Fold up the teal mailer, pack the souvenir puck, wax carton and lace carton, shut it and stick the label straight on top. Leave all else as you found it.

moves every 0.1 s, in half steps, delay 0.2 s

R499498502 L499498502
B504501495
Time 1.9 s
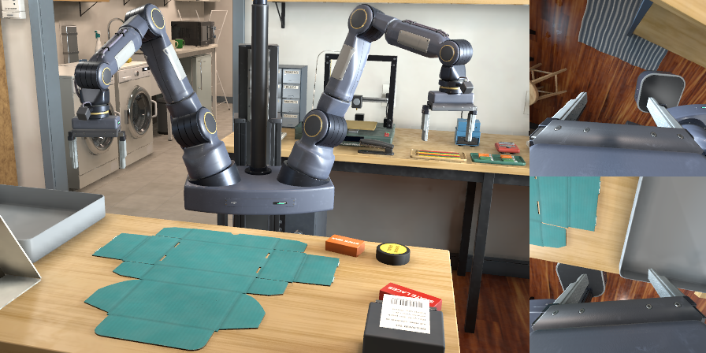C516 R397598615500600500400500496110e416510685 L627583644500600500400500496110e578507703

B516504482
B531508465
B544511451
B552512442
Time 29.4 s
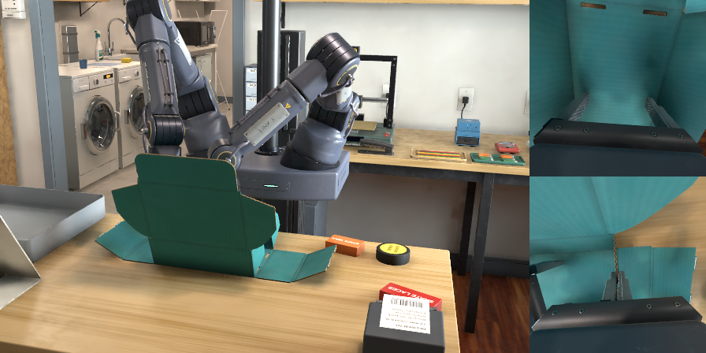C516 R446622562497599487403500525003e433502616 L481634561500600500526500597103e539524572

hold
hold
hold
hold
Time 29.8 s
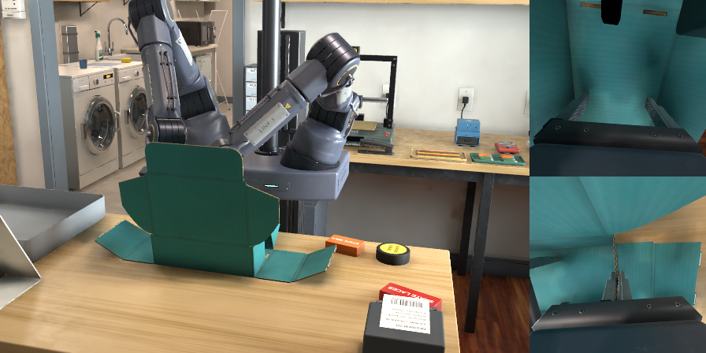C516 R447624565497599486403500524003e435502616 L481634561500600500526500597103e539524572

R503510508502500501500
R505516515502502501500
R505518519502502501500
R505518519502502501500
R503512514
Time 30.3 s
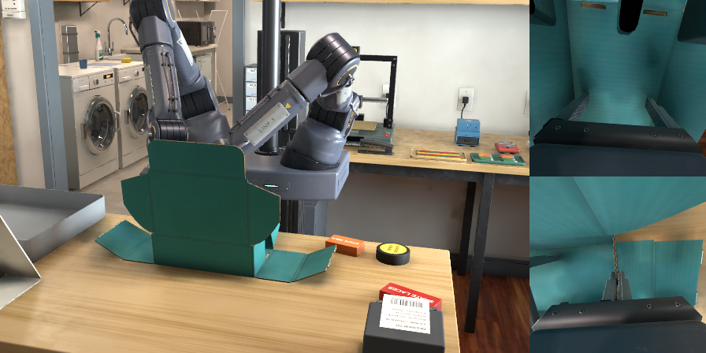C516 R447625566496599486403500525003e436502615 L481634561500600500526500597103e539524572

hold
hold
R501502507503500499500 L507486503500498500494
L510454506500498500482
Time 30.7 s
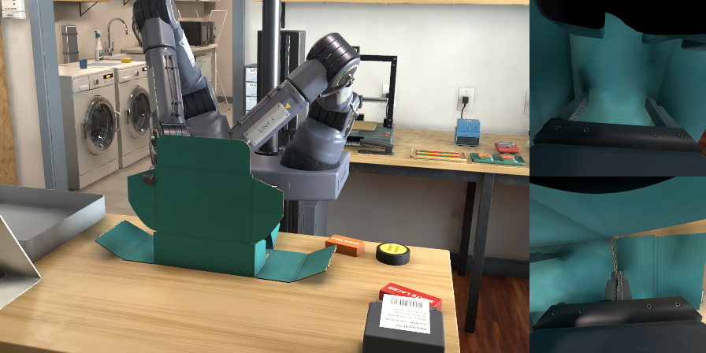C516 R448628568496599485404500526003e437502614 L481634561500600500526500597103e539524572

L516416513
R500502504 L528402522497502501480e549436533
L554420531496502500500e564438539
L578444536496500500492
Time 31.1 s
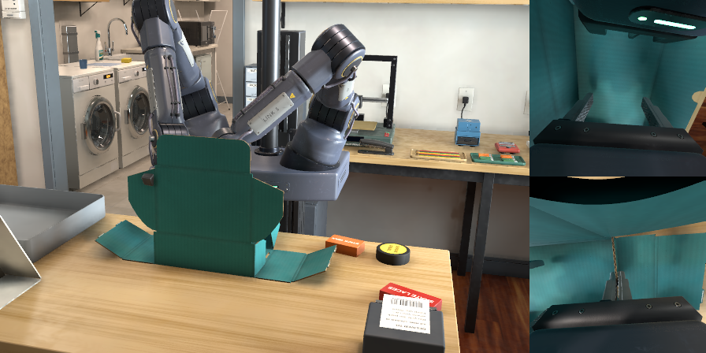C516 R448628568496599486404500526003e437502615 L483628562500600500526500597088e543518576

L594462540493500501500
L594474540493500501500
L570498530496500500500
L541516516
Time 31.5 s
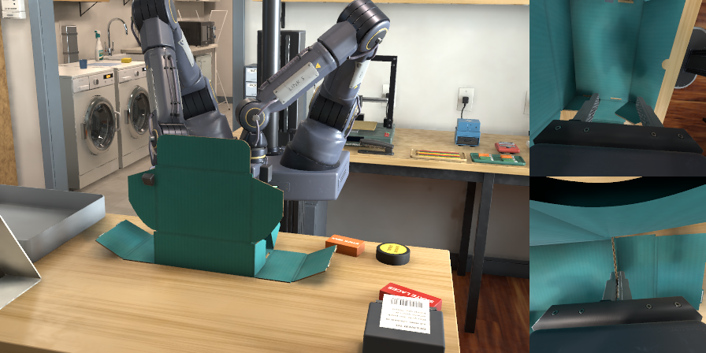C516 R448628568496599486404500526003e437502614 L498612569499600496526505596067e558504586

L516518498500500500500
L499510480500500500497
L491502468
L490498466
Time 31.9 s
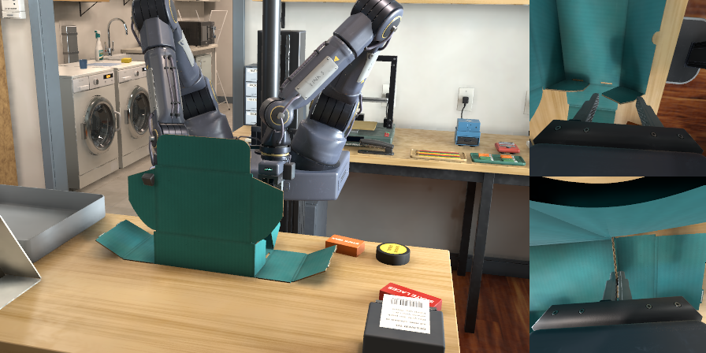C516 R448628568496599486404500526003e437503614 L508613573498600494527507596067e564500590

L488500461
L489504459
L489508459
L488512461
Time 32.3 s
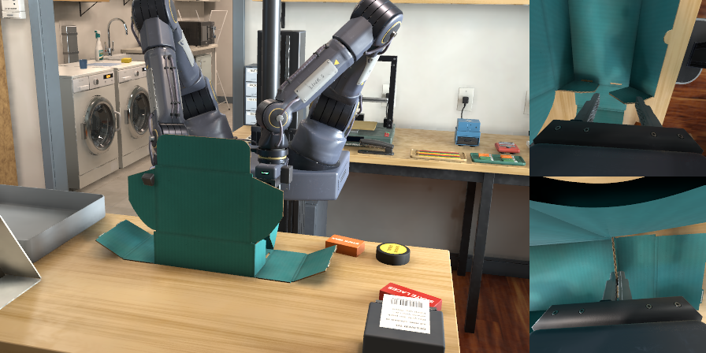C516 R448628568496599486404500526003e437503614 L507613565499600494526506596065e563503588

L489518463
L490522466
L495524476
R499502502500500500515 L497526490
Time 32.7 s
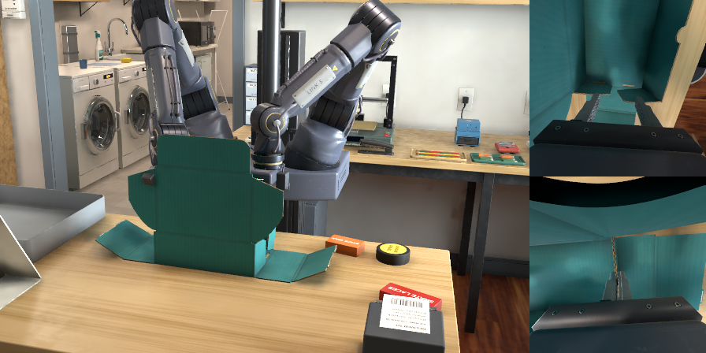C516 R448628568496599486404500526003e437502614 L504614557499600494527506596064e562507584

L500524500
L501522507
R499500502 L501522507
R501490503
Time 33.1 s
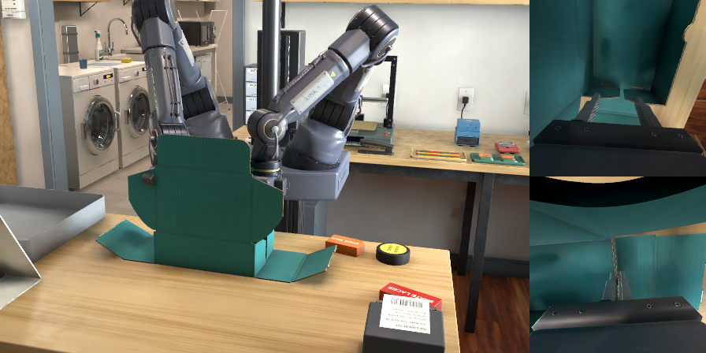C516 R448628568496599486404500526003e437502614 L503616553498600494527506596064e560510581

R502468505
R503446510 L502518505
R497428514
R484424517502500501497
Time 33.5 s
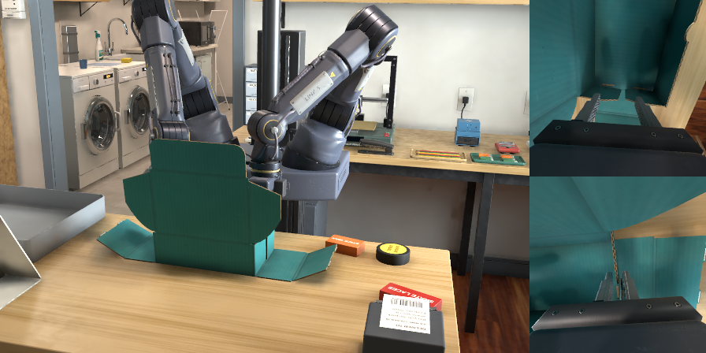C516 R448626569496599487404500526018e436501616 L503617553498600493527507596063e560510581

R451456521506500500500
R416486520509500499500
R397504521510500497500
R394506522510500497497
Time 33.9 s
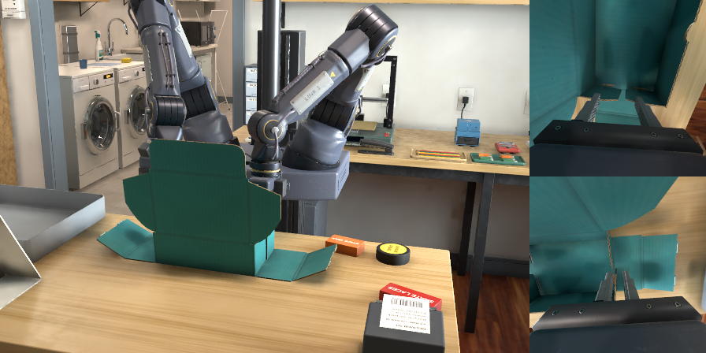C516 R444612572496599488404499526018e431494627 L503617553498600493527508596063e560510581

R399506522509500499500
R399510520509500499497
R404520519509500499500
R413534519509502499500
